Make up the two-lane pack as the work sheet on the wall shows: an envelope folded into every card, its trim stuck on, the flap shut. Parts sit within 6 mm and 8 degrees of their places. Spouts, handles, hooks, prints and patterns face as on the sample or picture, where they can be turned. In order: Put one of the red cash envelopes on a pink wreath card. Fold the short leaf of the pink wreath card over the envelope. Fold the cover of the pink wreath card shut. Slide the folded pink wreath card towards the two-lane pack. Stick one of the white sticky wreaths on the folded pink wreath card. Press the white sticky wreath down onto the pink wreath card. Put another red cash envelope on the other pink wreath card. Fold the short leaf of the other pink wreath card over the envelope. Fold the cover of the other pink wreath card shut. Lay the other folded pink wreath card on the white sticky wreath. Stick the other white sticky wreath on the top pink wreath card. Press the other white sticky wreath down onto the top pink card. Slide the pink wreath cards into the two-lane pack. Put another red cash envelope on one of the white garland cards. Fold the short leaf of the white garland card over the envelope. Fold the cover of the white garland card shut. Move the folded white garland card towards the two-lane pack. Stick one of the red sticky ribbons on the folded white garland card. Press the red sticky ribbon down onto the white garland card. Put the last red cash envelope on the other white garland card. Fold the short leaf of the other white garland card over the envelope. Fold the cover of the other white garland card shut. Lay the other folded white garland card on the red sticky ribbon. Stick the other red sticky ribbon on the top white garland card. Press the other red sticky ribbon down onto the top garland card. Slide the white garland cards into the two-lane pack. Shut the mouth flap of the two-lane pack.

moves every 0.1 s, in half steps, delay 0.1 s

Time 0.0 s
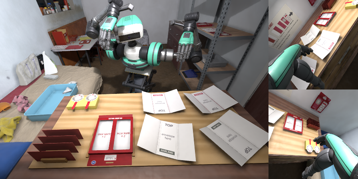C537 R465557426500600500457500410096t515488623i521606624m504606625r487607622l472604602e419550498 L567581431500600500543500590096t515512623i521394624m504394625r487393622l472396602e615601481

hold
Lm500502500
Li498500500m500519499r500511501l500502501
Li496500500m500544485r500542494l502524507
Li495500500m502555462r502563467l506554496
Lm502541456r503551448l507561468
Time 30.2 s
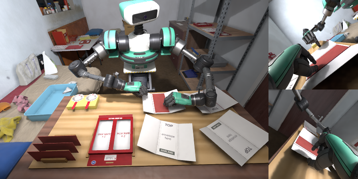C537 R505627392550586499586450500015t515526624i515568625m506544574r490541566l479539559e395600441 L537630376438577515575564480000t515461624i516445625m506457575r490460566l478461560e611601438

R522526500
R520516501 Lt499503501
R512502500 Lt499504501
R506494501
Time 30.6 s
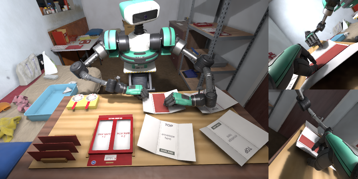C537 R509631392551586500586449500015t515526624i515568625m506544574r490541566l479539559e397602440 L537630376438577515575564480000t515459623i516445625m506457575r490460566l478461560e611600438

R508480499500500498500 Lt499505502
R515464494501500496500 Lt499506502
R526452486501500492500
R539448480500500488500
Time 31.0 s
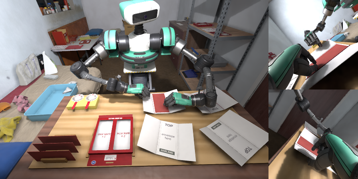C537 R511626391553585500585447500015t515526624i515568625m506544574r490541566l479539559e399602437 L537630376438577515575564480000t515460624i516445625m506457575r490460566l478461560e611600438

R553456475500500486500 Lt499507501
R563470476500500486500
R568488481500502488500e545514466 Lt499507502
R567504489499502492500 Lt499508502
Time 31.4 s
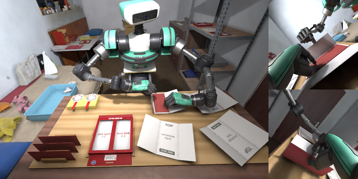C537 R522619387560580501580440500015t515526624i515568625m506544574r490541566l479539559e408604431 L537630376438577515575564480000t515460624i516445625m506457575r490460566l478461560e611600438

R558514495 L500502500
R540516498500500498500
R522512498 Lt499509502
R508506501
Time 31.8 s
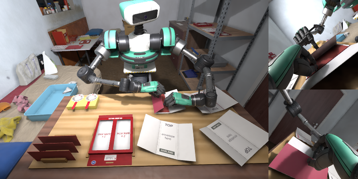C537 R532621386562578500578438500015t515526624i515568625m506544574r490541566l479539559e414607427 L537630376438577515574564480000t515461624i516445625m506457575r490460566l478461560e611600438

hold
R500500500 Lt499509502
hold
Lt499510502
hold
R498502500t500504500i500496500 L500498500
R496504501 L500490500t498510502
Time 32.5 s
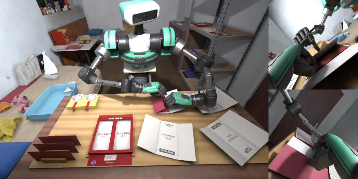C537 R533622386562578500578438500014t515526624i515567625m506544574r490541566l479539559e414607427 L537630376438577515574564480000t515462624i516445625m506457575r490460566l478461560e611600438

R496506499i500496500 L506482499
R496508499t500503500i500496500 L516478501500500498500
R495518495t500503500i500496500 L537470504499500496500t500500501
R490528489i501496500 L562460510496502490500t501494499
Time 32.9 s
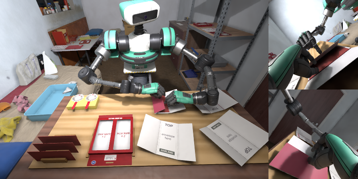C537 R532624385562578500578438500007t515531624i515562625m506544574r490541566l479539559e414608428 L540626376439578515575562480005t514471626i516445625m506457575r490460566l478461560e613598439

R484532476t500503500i501496500 L587462514496502486500t502492498
R474528464t499503500i500496500 L602474518495500483500t501494498e538460532
R471522456t500503500i500496500 L598490519497500484500
R474518462t500503500 L575498514498500488500t500499500
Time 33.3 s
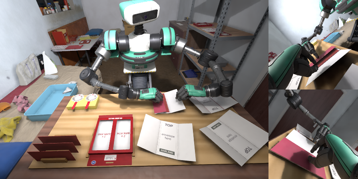C537 R527629379562578500578438500001t515534624i516557625m506544574r490541566l479539559e415611430 L559621379447584512581554478000t515463624i516445625m506457575r490460566l478461560e620591446

R481512473t500503500 L544504507
R490508485t500503499i500496499
R495506495t501510496i503487495m500500497r500500498l500500498 L504500501
Rt502518492i504479490r500500497
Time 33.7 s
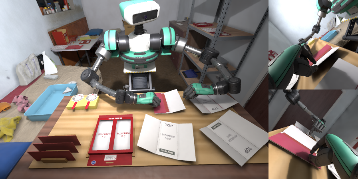C537 R525631375562578500578438500000t516540623i517552624m506544574r490541565l479539559e416612430 L565621380449585512583552478000t515462624i516445625m506457575r490460566l478461560e621590447

Rt502518492i504480490m500500497r500500497l501500497
Rt501510496i502488495m500500497r500500497
Rt499494502i499506502m500500503r500500503l500500503
Rt500495501i499504501r500500503l500500503 L498500500t500503500i499496500
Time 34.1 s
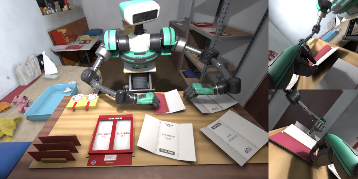C537 R525632375562578500578438500000t516541622i519552624m506543571r490540563l479539557e416612430 L565621380449585512583552478000t515462624i516445625m506457575r490460566l478461560e621590447

Rt499495502i497506502r500500503 L494500501t500509500i499491500
Rt500499500i500498499m500500501 L488500502t500512500i499488500
Rt501508497i502488495m500500498r500500498l500500498 L482508503
Rt502517493i504479490m500500497r500500497 L476518504
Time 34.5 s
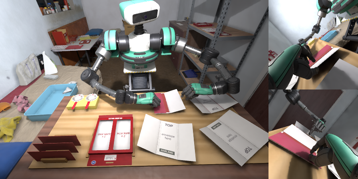C537 R525631375562578500578438500000t516541622i517552624m506543574r490540565l479539559e416612430 L563622380450585512583552478013t515473624i515434625m506457575r490460566l478461560e621591447

Rt502519492i504480490m500500497r500500497l501500497 L474528502
Rt501511496i502489495m500500497r500500497l501501497 L476532502
Rt501501499i501498499m500500497r500500497 L478526502
Rt500496500i500503501m500500497r500500497l500500498 L480516501
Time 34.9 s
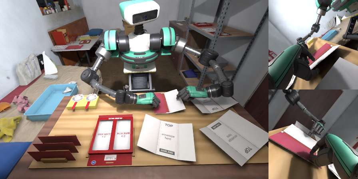C537 R525632375562578500578438500000t515541622i517552624m506544570r490540561l479540555e416612430 L558627381449585512582552478015t515475624i515432625m506457575r490460566l478461560e620593447

Rt500496501i500503501m500500497r500501497l500500498 L482498501
Rt500497501m500500497r500501498l500501499 L484482503
Rt501503499i501496498m500500499r500501500 L481460505501500504500
Rt502516494i503483492l500500501 L475446510501500508500e507484503
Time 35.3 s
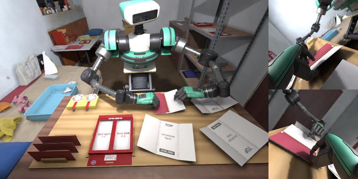C537 R525631375562578500578438500000t515540622i517553624m506544566r490541559l478541553e416612430 L555625381449585512582553478015t515475624i515432625m506457575r490460566l478461560e620593446

Rt504527487i505474485m500500499r500501500l501500500 L464442514502500510500
Rt503523488i504478487m500500497r500501497l500501498 L452446518504500512500
R500500502t502514494i502486493l500501498 L441458522504500512500
Rt502504498i501494498m500500497l500501498 L434468519502500512500
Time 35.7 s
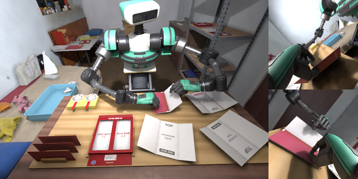C537 R525632375562578500578438500000t514543621i517551623m506544564r490542557l478542552e416612430 L546614384443581514578559479015t515475624i515432625m506457575r490460566l478461560e621591447

Rt501495501i500503502m500500497r499501498l500501498 L432484515502500510500
Rt501494501i500505502m500501499l500500499 L435494510501500508500
Rm500501502r500500501l500499501 L448502506e492506489
Rt502505498i502492497m500500504r500499503l501498503e495496497 L464502504501500504500
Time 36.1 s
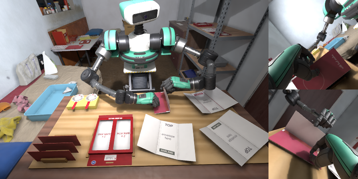C537 R525631375562578500578438500000t515539622i517556625m507545563r490543556l478542551e416612430 L533612387439578515575562479015t515475624i515432625m506457575r490460566l478461560e619593445

Rt503519491i504480489 L484502501
Rt504526487i505473484m500500501r500500501l501500500
Rt503521490i505480488m500501497r500501498l500501498
Rt503512495i503488494m500500497
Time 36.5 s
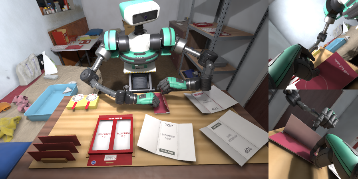C537 R525632375562578500578438500000t513543620i517551623m507545565r490542558l479541552e416611429 L531612387438577515575563479015t515475624i515432625m506457575r490460566l478461560e619594444

Rt503503499i502496499m500500497r500501498l500501498
Rt501494501i499505502m500501497r500501498l500501498
Rt500492502i497507503m500501499l500500499 L500500500
R500496500i498505502m500500502r500499501l501499502
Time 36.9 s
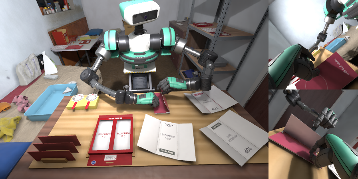C537 R525632375562578500578438500000t515540621i517555625m507546561r490543555l478542550e416611429 L531612387438577515575563479015t515475624i515432625m506457575r490460566l478461560e619594444

R500488500t501504499i501495498m500499505r500498504l501499503
R494482501t502518493i503481490l501499503 L498500500
R480480499t504528486i505472482m500500501r500500501l500500501 L494502501
R458478501501500504500t503523488i502478486m500500498r500501498l500501499 L488508500
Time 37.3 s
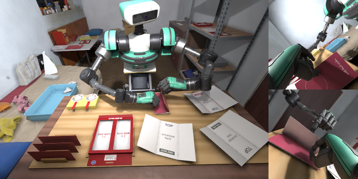C537 R524629375562578500578438500000t514545619i521550622m507545566r490542559l479541553e414610429 L531612387438577515575563479015t515475624i515432625m506457575r490460566l478461560e618594444

R425470500500500510500t503512494i499488493m500500497l500501498 L476522502
R401462500499500520500t505502499i501496499m500500497r500501498e436448518 L468536501
R387462502501500528500t504493503i498505503m500501497r499501498l500501498e434434519 L468548501
R395466503501500532500t502485506i495514507r499501498e446436517 L479554497
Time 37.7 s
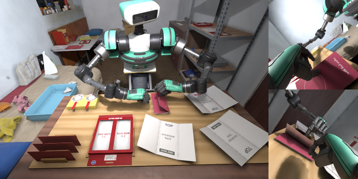C537 R505623375553585499585447500000t512548617i521548622m507545562r490543556l478542551e403601433 L525619387438577515575563479015t515475624i515432625m506457575r490460566l478461560e616597442

R419476503502498526500t502487505m500500502r500500501l500500501e464454514 L493552497
R449484500501498518500t503491503m500499504r500499503l501498503 L504542497
R478494500t501506498i501492497m500499505r500498504l501498504 L506528499
R492498499501500504500t503520492i503478489r500499502l501499502 L504516499
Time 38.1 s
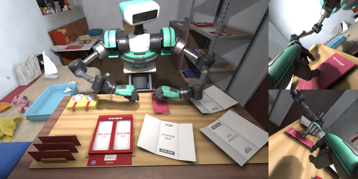C537 R493619375541591500591459500000t514537622i518557626m507544565r490542558l478541553e398595435 L525627386438577515574564479014t515474624i515432625m506457575r490460566l478461560e614600442

Rt504529486i505470482m500500501r500500499l501500500
R500498500t504523488i506478486m500500498r500501498l500501498
Rt504514493i504486492m500500497r500501497
Rt504505498i503495498l500501498 Lt500504501
